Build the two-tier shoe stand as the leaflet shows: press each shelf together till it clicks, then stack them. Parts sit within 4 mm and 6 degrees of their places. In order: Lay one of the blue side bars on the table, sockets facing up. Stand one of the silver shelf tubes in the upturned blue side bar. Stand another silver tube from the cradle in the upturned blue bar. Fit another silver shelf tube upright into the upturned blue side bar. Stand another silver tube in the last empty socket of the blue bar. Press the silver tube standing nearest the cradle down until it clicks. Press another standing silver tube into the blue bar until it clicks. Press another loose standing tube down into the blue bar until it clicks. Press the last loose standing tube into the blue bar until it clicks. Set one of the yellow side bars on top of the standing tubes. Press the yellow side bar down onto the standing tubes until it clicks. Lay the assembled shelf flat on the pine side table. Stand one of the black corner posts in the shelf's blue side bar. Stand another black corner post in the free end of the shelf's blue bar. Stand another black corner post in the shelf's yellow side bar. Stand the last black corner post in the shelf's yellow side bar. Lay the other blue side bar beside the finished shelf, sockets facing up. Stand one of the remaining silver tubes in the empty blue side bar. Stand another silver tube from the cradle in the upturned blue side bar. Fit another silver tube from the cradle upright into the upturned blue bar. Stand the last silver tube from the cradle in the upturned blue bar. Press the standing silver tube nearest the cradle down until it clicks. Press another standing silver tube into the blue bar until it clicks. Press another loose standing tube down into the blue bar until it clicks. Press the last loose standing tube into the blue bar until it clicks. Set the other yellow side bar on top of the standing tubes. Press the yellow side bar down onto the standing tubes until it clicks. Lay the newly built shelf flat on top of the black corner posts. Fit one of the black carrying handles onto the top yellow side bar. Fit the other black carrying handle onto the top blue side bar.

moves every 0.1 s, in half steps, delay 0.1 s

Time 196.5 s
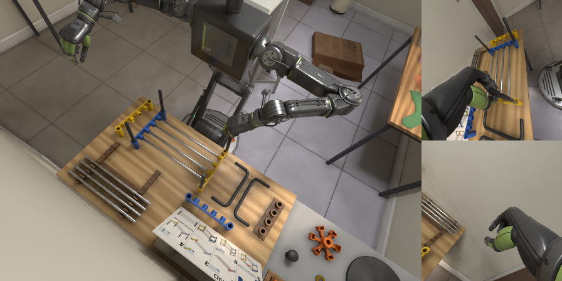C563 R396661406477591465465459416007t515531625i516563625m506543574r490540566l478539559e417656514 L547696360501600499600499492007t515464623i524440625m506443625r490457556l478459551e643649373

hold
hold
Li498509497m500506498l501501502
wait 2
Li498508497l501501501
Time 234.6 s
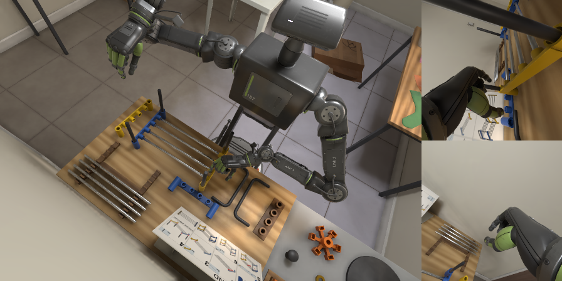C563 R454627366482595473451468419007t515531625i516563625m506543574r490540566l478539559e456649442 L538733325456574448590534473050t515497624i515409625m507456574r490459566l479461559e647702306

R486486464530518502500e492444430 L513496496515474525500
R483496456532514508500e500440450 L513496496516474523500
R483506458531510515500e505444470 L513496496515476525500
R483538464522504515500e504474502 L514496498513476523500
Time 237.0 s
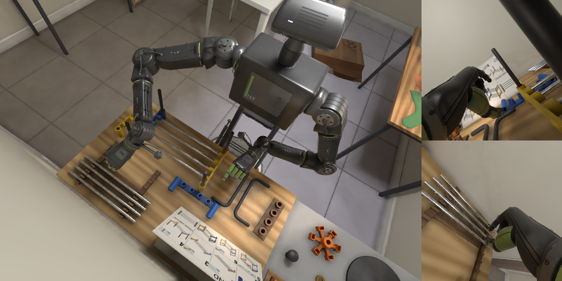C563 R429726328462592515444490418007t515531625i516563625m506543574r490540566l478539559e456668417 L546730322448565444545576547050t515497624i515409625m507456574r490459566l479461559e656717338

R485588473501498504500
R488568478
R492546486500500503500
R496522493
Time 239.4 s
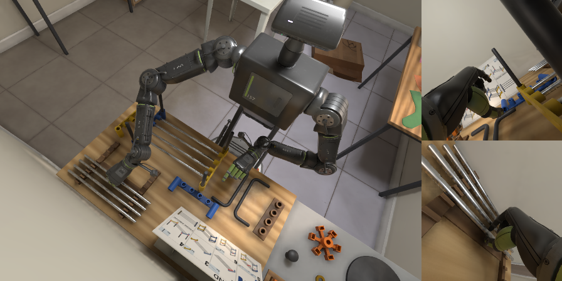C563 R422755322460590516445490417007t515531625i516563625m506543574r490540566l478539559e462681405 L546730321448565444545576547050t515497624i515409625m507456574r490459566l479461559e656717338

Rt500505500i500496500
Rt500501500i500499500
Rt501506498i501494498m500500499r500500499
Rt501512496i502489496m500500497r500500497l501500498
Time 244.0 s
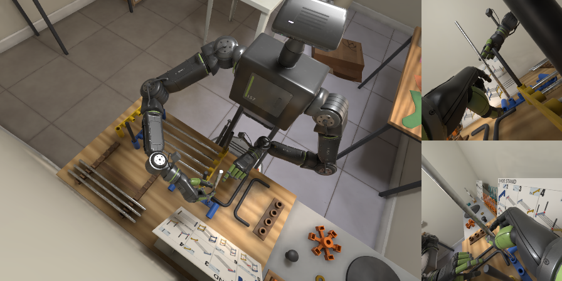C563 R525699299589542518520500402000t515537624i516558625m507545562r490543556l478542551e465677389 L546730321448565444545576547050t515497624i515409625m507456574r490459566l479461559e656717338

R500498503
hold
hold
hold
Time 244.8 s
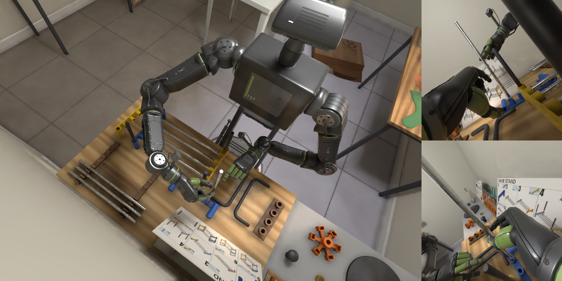C563 R525700300589542518519500402000t515537624i516558625m507545562r490543556l478542551e465677389 L546730321448565444545576547050t515497624i515409625m507456574r490459566l479461559e656717338

hold
Rt502513495l501499501
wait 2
Rl501499501
hold
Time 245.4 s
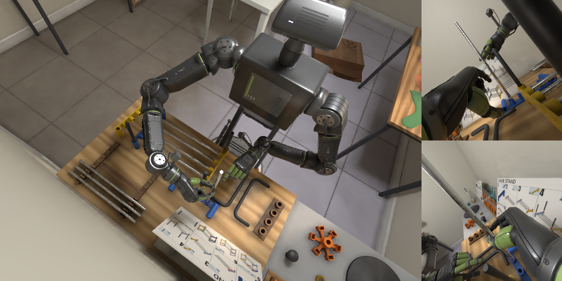C563 R525700300589542518519500402000t515536624i516558625m507545562r490543556l479541552e465677389 L546730321448565444545576547050t515497624i515409625m507456574r490459566l479461559e656717338

Rl501499501
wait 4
R504502502
R507506502501500499500
R506504500
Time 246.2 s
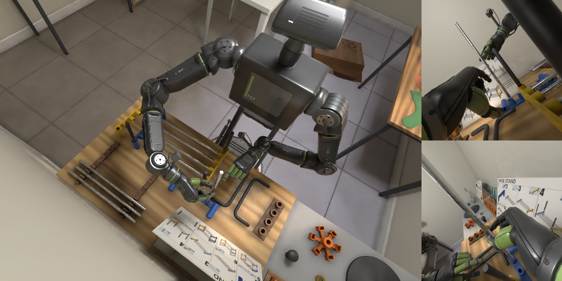C563 R525700300589542518519500402000t515536624i516558625m507545562r490543556l479540552e466678389 L546730321448565444545576547050t515497624i515409625m507456574r490459566l479461559e656717338

R503502500
R501506501
R503514503
R501516501
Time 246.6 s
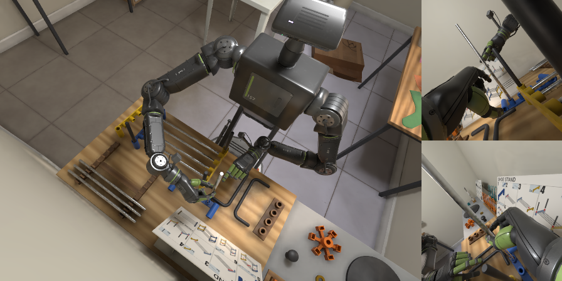C563 R525702299589541518519501402000t515536624i516558625m507545562r490543556l479540552e466679389 L546730321448565444545576547050t515497624i515409625m507456574r490459566l479461559e656717338

R501514501
R499512501
R499508501499500499500
R500502503
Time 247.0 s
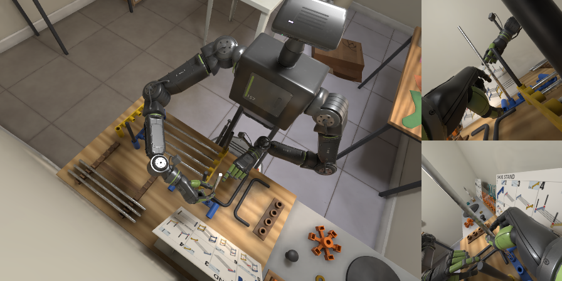C563 R525706299589541518519501402000t515536624i516558625m507545562r490543556l479540552e467681389 L546730321448565444545576547050t515497624i515409625m507456574r490459566l479461559e656717338

R503500506499500501500
R506498503
R506500500500500503500
R503500497501500501500
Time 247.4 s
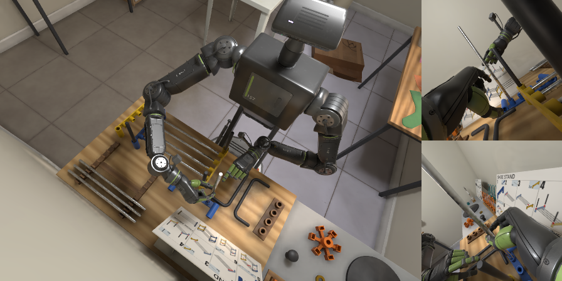C563 R526706300589542518519500402000t515536624i516558625m507545562r490543556l479540552e467681389 L546730321448565444545576547050t515497624i515409625m507456574r490459566l479461559e656717338

R499500496503500500500
R497500500500500497500
R497498506
R500500506
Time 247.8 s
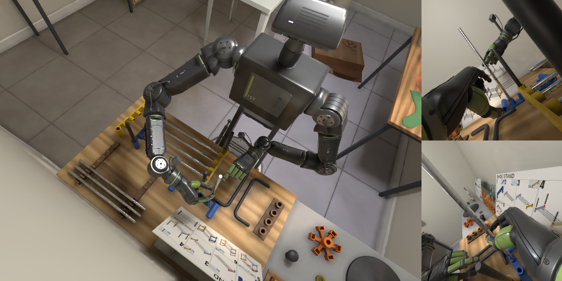C563 R525707299589541518520500402000t515536624i516558625m507545562r490543556l479540552e468681389 L546730321448565444545576547050t515497624i515409625m507456574r490459566l479461559e656717338

R503498503
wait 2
Rt502510497i502490497l500499501
Rt500503499i500497499
Rt500499500i500501500l500501500
Rt500497500i500503500l500501500
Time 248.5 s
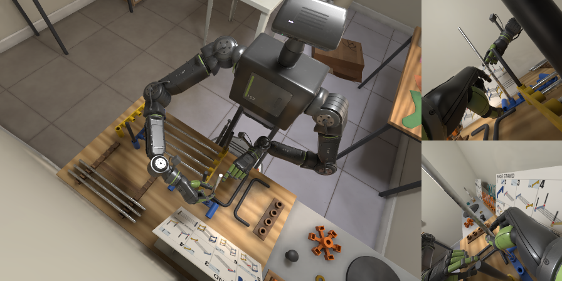C563 R525707299589541518519500402001t515536624i516559625m507545562r490543556l479539553e468682389 L546730321448565444545576547050t515497624i515409625m507456574r490459566l479461559e656717338

Ri500502500
Rl501500500
R500498500t500498500m500500502r500499502l501500502
R486492500m500499507r500498506l501498503
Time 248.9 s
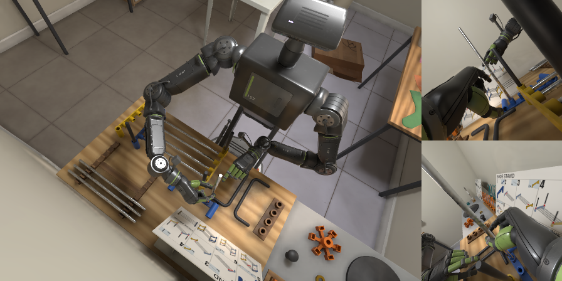C563 R525707299589541518519500402005t515533624i516561625m507545562r490543556l478540553e468682389 L546730321448565444545576547050t515497624i515409625m507456574r490459566l479461559e656717338

R469486496500500503500i499501500m500499505r500499504l500499505
R450492500502504511500m500499507r500497504
R439502505502508520500t500499500m499500505r500498504l500501503
R432516512503512527500m499500505r500499505l501500502e474464525
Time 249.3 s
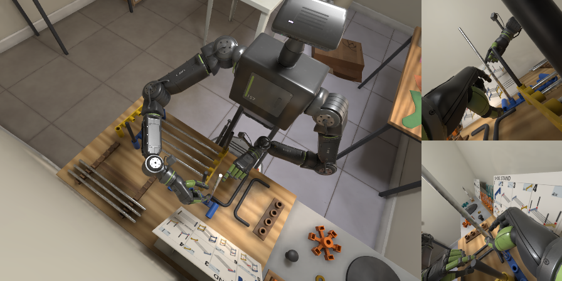C563 R519705299588544517518502402006t515532624i515563625m507543569r490541561l478539557e466679389 L546730321448565444545576547050t515497624i515409625m507456574r490459566l479461559e656717338

R429524515505514534500r500500502
R429526515506514536500r500501502
R432528515505514534500
R432528515503516535500
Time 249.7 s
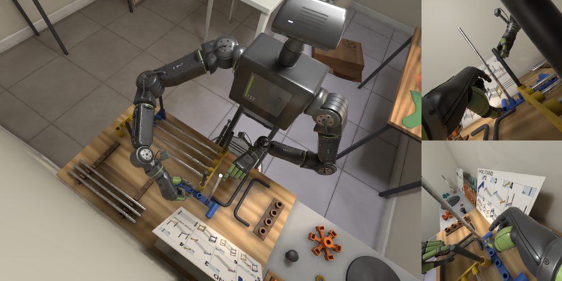C563 R503711301577563511508508401007t515531624i515563625m506543574r490540565l479539559e461672395 L546730322448565444545576547050t515497624i515409625m507456574r490459566l479461559e656717338

R432528515505516537500
R432528515506514536500
R432528515506514536500e488466514
R432528515506516536500
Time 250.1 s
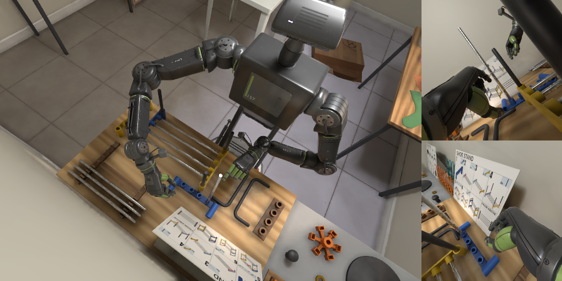C563 R487719304559581506494512401007t515531624i515563625m506543574r490540566l479539559e458666400 L546730322448565444545576547050t515497624i515409625m507456574r490459566l479461559e656717338

R433528513505516537500
R433530513505514537500
R432530512505514534500
R433530513505516534500
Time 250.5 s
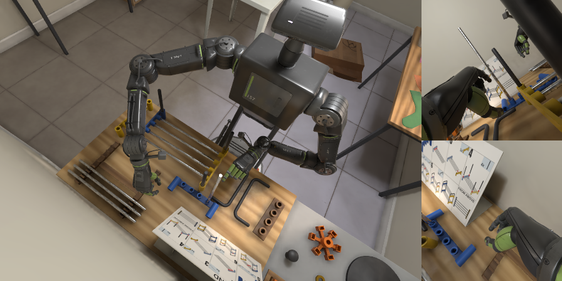C563 R470726307535593504479512403007t515531624i515563625m506543574r490541566l479539559e456661403 L546730321448565444545576547050t515497624i515409625m507456574r490459566l479461559e656717338

R433530513506516536500
R433530513505514537500
R432530512505514537500
R432532512506516536500e505506487
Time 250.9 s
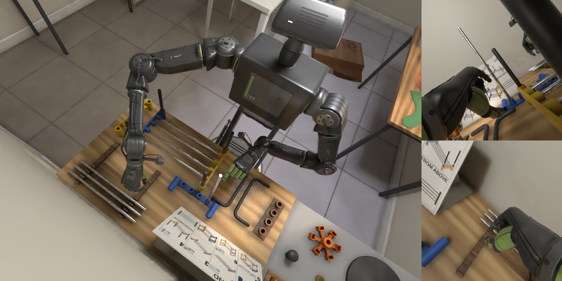C563 R454733309511599505466508406007t515531624i515563625m506543574r490541566l479539559e456660403 L546730321448565444545576547050t515497624i515409625m507456574r490459566l479461559e656717338

R435532512506516536500e506510483
R433532511505514537500e508516485
R433534513505514537500e509524480
R435532512506514536500e512524478
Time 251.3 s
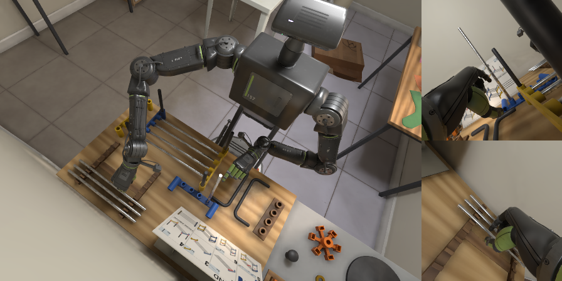C563 R438741312485598509454501411007t515531624i515563625m506543574r490541566l479539559e457662400 L546730321448565444545576547050t515497624i515409625m507456574r490459566l479461559e656717338

R437530512505514534500e513526476
R450522508503512527500
R467516506502508520500
R484506504
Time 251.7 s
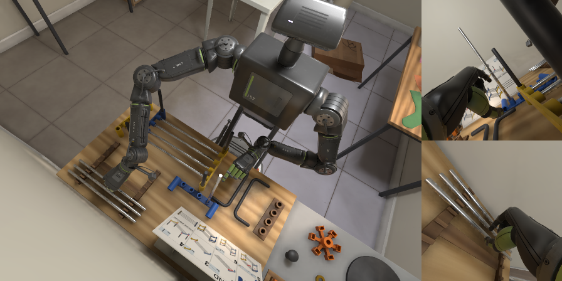C563 R424748314464592515446492416007t515531624i515563625m506543574r490541566l479539559e460667395 L546730321448565444545576547050t515497624i515409625m507456574r490459566l479461559e656717338

R497500503
hold
hold
hold
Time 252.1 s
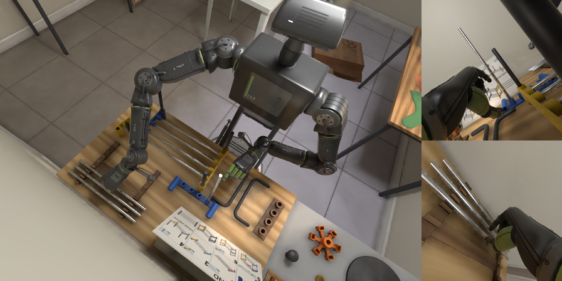C563 R421749315460590516445490417007t515531624i515563625m506543574r490541566l479539559e460669395 L546730322448565444545576547050t515497624i515409625m507456574r490459566l479461559e656717338

hold
R496512501
R491524503
R489526505
R490522504
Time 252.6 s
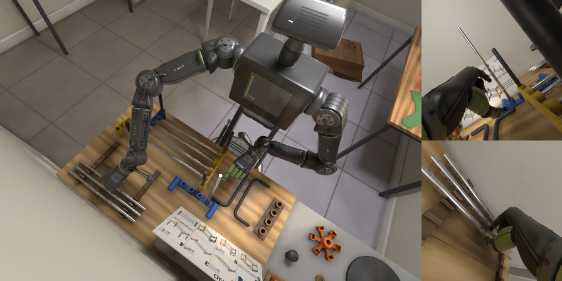C563 R420752315460590516445490417007t515531624i515563625m506543574r490541566l479539559e461671394 L546730321448565444545576547050t515497624i515409625m507456574r490459566l479461559e656717338

R496514504
hold
hold
hold
Rt500504500i500495500
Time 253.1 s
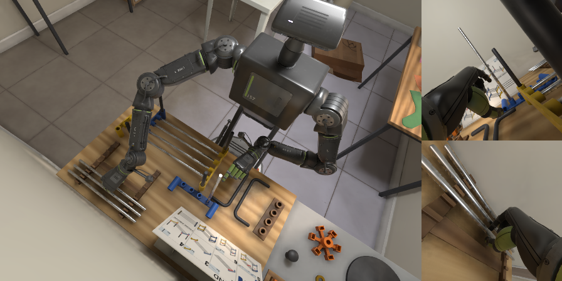C563 R418755316460590516445490417007t515531624i515563625m506543574r490541566l479539559e462673393 L546730321448565444545576547050t515497624i515409625m507456574r490459566l479461559e656717338

hold
Ri501495500
Ri500496500
Rt501504499i501495498r500500499
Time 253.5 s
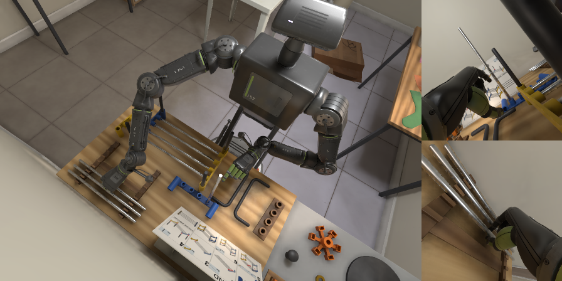C563 R418755316460590516445490417002t515534624i516559626m506543574r490541566l479539559e462673393 L546730321448565444545576547050t515497624i515409625m507456574r490459566l479461559e656717338

Rt502510497i502490496m500500497r500500497l500501498
Rt502514495i503487494l501500497
Ri502488495m500500497r500500497l501500497
Ri502487496m500500497r500500497l501500497
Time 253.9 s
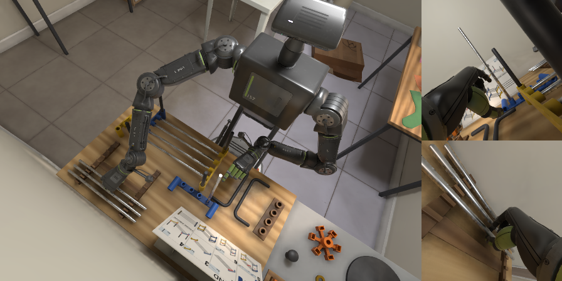C563 R418755316460590516445490417000t515535624i517557625m506543571r490540564l479539557e462673393 L546730321448565444545576547050t515497624i515409625m507456574r490459566l479461559e656717338

Rm500500497r500500497
Rm500500497r500500497l500500498
Rm500500497r500500497l500500498
hold
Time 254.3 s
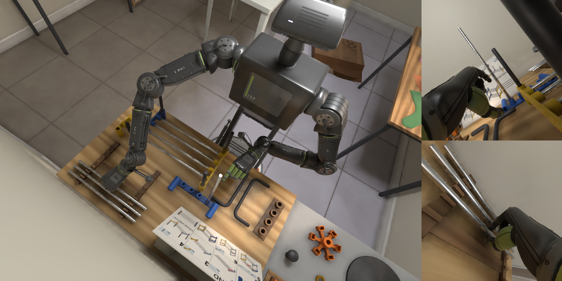C563 R418755316460590516445490417000t515536623i517557626m506544568r490540560l479539554e462673393 L546730321448565444545576547050t515497624i515409625m507456574r490459566l479461559e656717338

R501496499i501486494m501500497r500501498l500501498
hold
hold
Rt502513496i502487495m500501498r499501498l500501499
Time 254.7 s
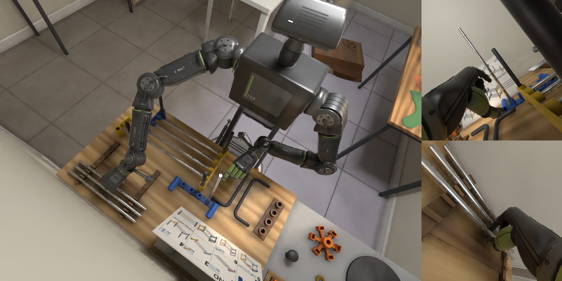C563 R418755316460590516445490417000t515535624i516557625m507544564r491541558l479540552e462673393 L546730321448565444545576547050t515497624i515409625m507456574r490459566l479461559e656717338

hold
hold
R501488501r500502499l500501500
R504476502
R508458500
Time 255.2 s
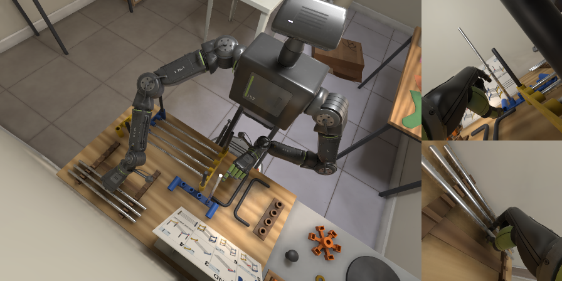C563 R418755316460590516445490417001t515535624i516557625m507545563r490542556l478541551e462672393 L546730321448565444545576547050t515497624i515409625m507456574r490459566l479461559e656717338

R516442499499498496500
R527424499499496490500e478450523
R538408497498494486500
R544400497498492483500
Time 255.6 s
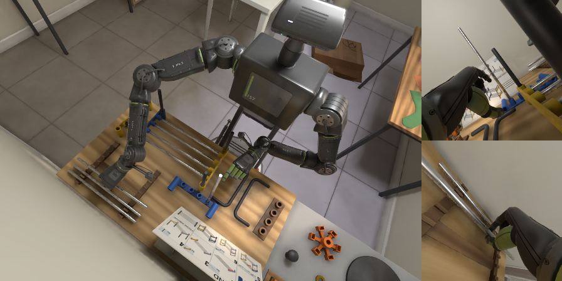C563 R421743315463592514446491416001t515535624i516557625m507545563r490543556l478542551e458665398 L546730322448565444545576547050t515497624i515409625m507456574r490459566l479461559e656717338

R545398496499492482500
R545400496499492482500
R545400496498492483500e492454521
R547400497499492482500e494452517
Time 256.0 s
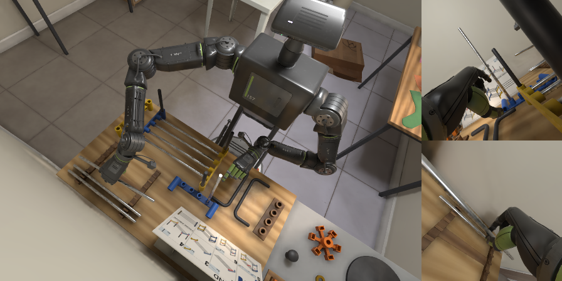C563 R431722314474596511450497413001t515535624i516557625m507545563r490543556l478542551e455655404 L546730322448565444545576547050t515497624i515409625m507456574r490459566l479461559e656717338

R551404496498492480500e497460514
R558416495497490473500e498470513 Le500498500
R561432495495486469500e500474508
R561458495495486466500e498492507 Le499502496
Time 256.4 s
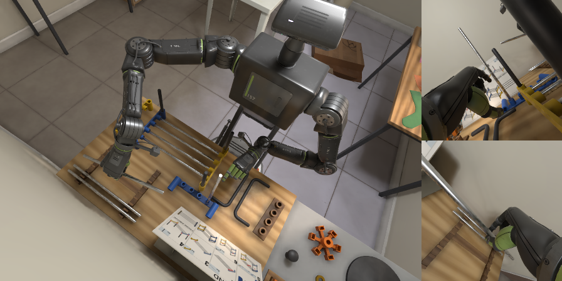C563 R442702313489599508456502410001t515535624i516557625m507545563r490543556l478542551e454646408 L546730321448565444545576547050t515497624i515409625m507456574r490459566l479461559e656717338

R561476495495486466500e500502503
R558488495495486466500e499508501 Le499496499
R558498495495484466500
R557496493494484464500
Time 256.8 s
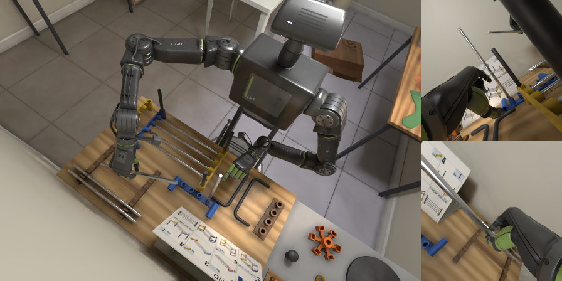C563 R456697312514599505467509406001t515535624i516557625m507545563r490543556l478542551e454645409 L546731322448565444545576547050t515497624i515409625m507456574r490459566l479461559e656718337

R558502495495486463500
R558500495495486466500
R558500495495486466500
R557500493495486466500
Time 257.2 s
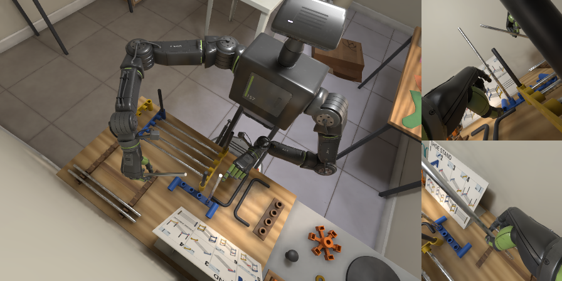C563 R469697310539592504481512403001t515535624i516557625m507545563r490543556l478542551e454650409 L546730322448565444545576547050t515497624i515409625m507456574r490459566l479461559e656717337

R557500493495486466500
R560500493495484466500
R561502495494484464500
R565502494494486464500e508530485
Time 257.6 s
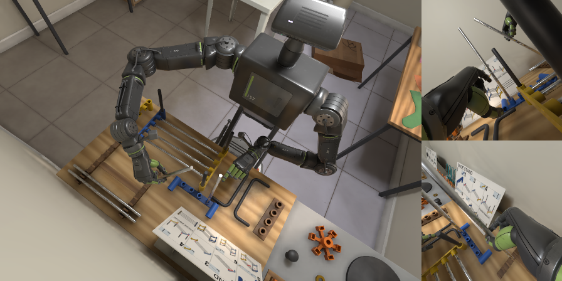C563 R482696309561579507495512401001t515535624i516557625m507545563r490543556l478542551e455657406 L546730322448565444545576547050t515497624i515409625m507456574r490459566l479461559e656717337

R571502494495486466500e509530478
R578500490494486467500
R584502490495486466500
R584502490497486467500
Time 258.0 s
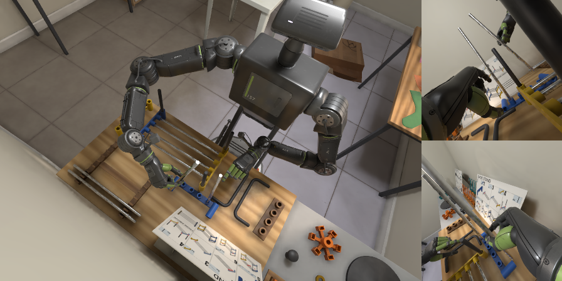C563 R498697307578561511509507401001t515535624i516557625m507545563r490543556l478542551e457664401 L546730322448565444545576547050t515497624i515409625m507456574r490459566l479461559e656717337

R580504491497488470500
R558512495496492479500
R533520497498494489500
R513512499497498494500
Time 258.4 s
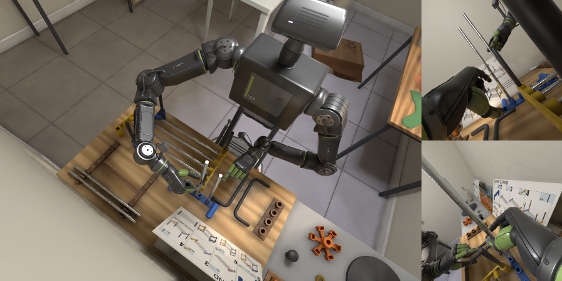C563 R515698305588544517519502402001t515535624i516557625m507545563r490543556l478542551e461674396 L546730321448565444545576547050t515497624i515409625m507456574r490459566l479461559e656717337

R504504502
hold
hold
Rt504513496i502488495
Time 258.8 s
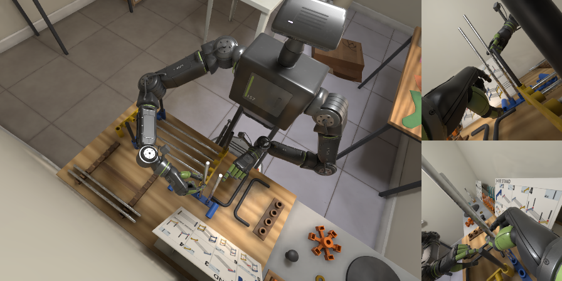C563 R516700305589542518520500402001t515535624i516557625m507545563r490543556l478542551e463676395 L546730321448565444545576547050t515497624i515409625m507456574r490459566l479461559e656717337

hold
Rt503513496l501499501
hold
Rt501513496
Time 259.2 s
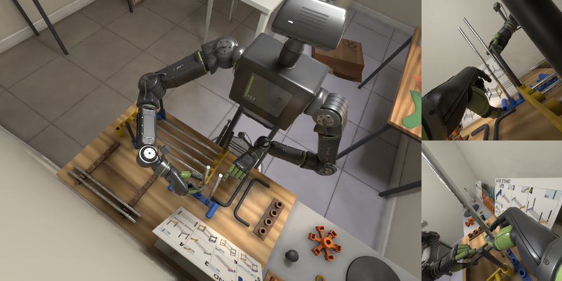C563 R516700305589542518519500402001t517535624i516557625m507545563r490543556l478542551e463676395 L546730321448565444545576547050t515497624i515409625m507456574r490459566l479461559e656717337

Rl501499501
hold
Rl501499501
hold
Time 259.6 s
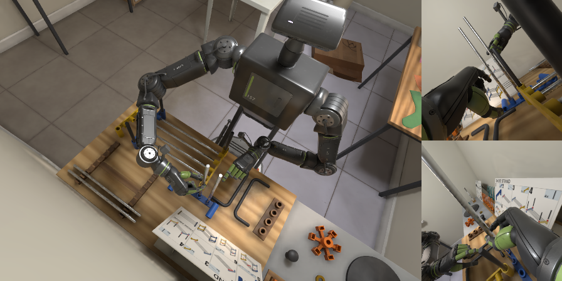C563 R516700305589542518519500402001t516535624i516557625m507545563r490543556l479540552e463676395 L546730321448565444545576547050t515497624i515409625m507456574r490459566l479461559e656717337

hold
hold
hold
R503500503496500501500
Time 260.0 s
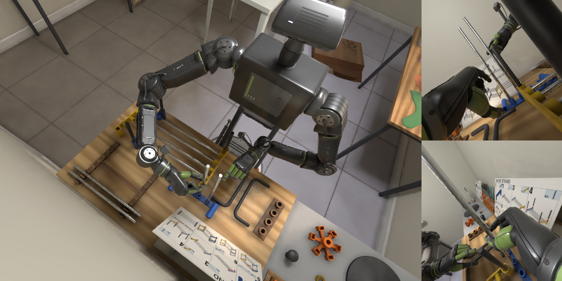C563 R516700305589542518519500402001t516535624i516557625m507545563r490543556l479540552e463676395 L546730321448565444545576547050t515497624i515409625m507456574r490459566l479461559e656717337

R501504504493500501500
R501502504
R503500503499500501500
R501506501
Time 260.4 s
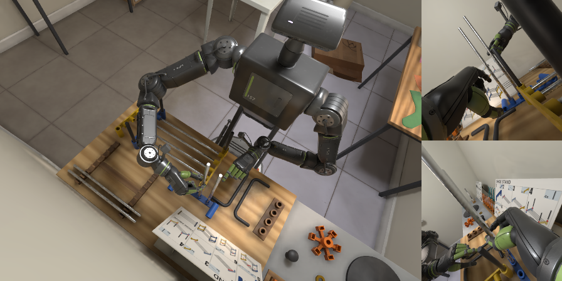C563 R516701305589543516519497402001t516535624i516557625m507545563r490543556l479540552e463677396 L546730321448565444545576547050t515497624i515409625m507456574r490459566l479461559e656717337

R501514501
R501516501
R501516501
R500512500
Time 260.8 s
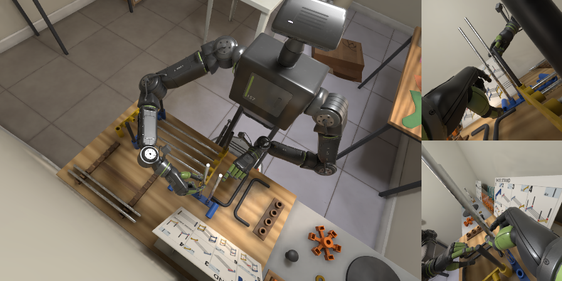C563 R516703306589543516519497402001t516535624i516557625m507545563r490543556l479540552e463679396 L546730321448565444545576547050t515497624i515409625m507456574r490459566l479461559e656717337

R500506500499500499500e502500496
R501502504
R503500506499500501500
R506500503
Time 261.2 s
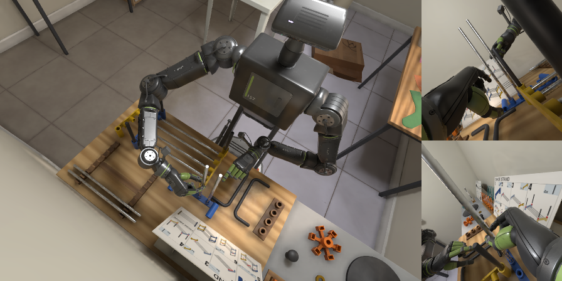C563 R516705306589543516519496402001t516535624i516557625m507545563r490543556l479540552e464679396 L546730321448565444545576547050t515497624i515409625m507456574r490459566l479461559e656717337

R507500499500500503500
R503500497501500501500
R499498496503500500500
R497500500501500499500
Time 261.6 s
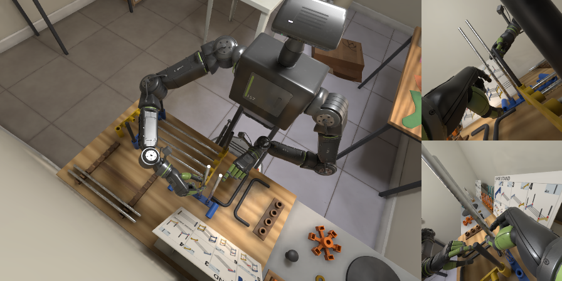C563 R516706305588544516520497402001t516535624i516557625m507545563r490543556l479540552e464679396 L546730321448565444545576547050t515497624i515409625m507456574r490459566l479461559e656717337

R497500506499500499500
R500500506
hold
R504498502
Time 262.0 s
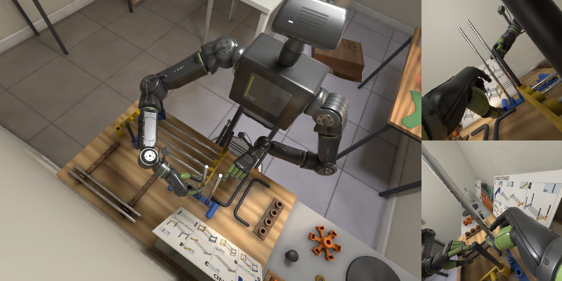C563 R516706306589543516519497402001t516535624i516557625m507545563r490543556l479540552e464680396 L546730321448565444545576547050t515497624i515409625m507456574r490459566l479461559e656717337

hold
R503498500
hold
Rt501510497i501491496l500499501
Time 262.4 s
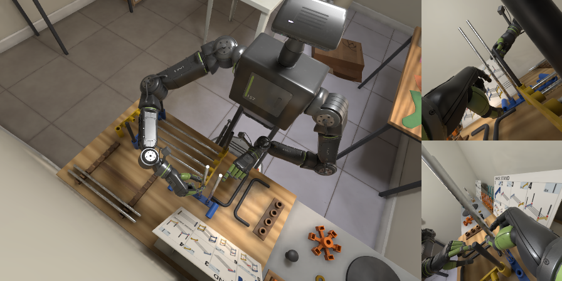C563 R516706305589543516520497402001t516535624i516557625m507545563r490543556l479540552e464680396 L546730321448565444545576547050t515497624i515409625m507456574r490459566l479461559e656717337

Rt500503499i500497499
Rt500499500i500501500l500501500
Rt500497500i500502500l500501500
hold
